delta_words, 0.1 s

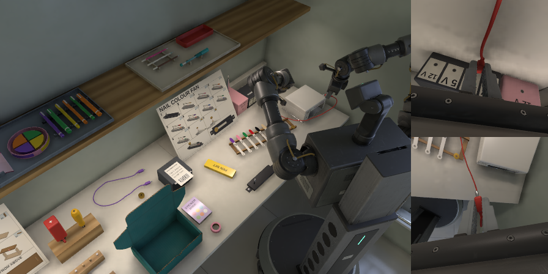R 578 1012 1185, -4 97 23, 42 -19 89, 11. L 310 1240 1378, -25 88 41, -70 12 -70, 11. Base. Camera 2030, 0 74 67, 100 0 0

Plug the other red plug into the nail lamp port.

R right 0 tipaway 0 close 11 L right 1 away 1 close 10 B500500500
